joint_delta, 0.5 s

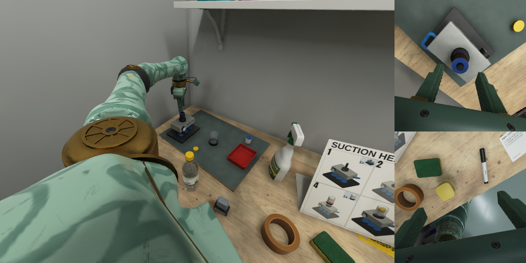R joints 109 33 -103 97 135 -102 88, 465 -148 297, 0 0 -100, 9 -100 0, 110. L joints 86 82 -94 47 127 -98 -40, 321 736 195, 0 0 -100, -56 -83 0, 50. Torso joints 471. Base. Head 62 41. Camera 69 75 617, 35 67 -65, 88 -47 0

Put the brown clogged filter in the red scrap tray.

L454487491483509558467500 B500500500
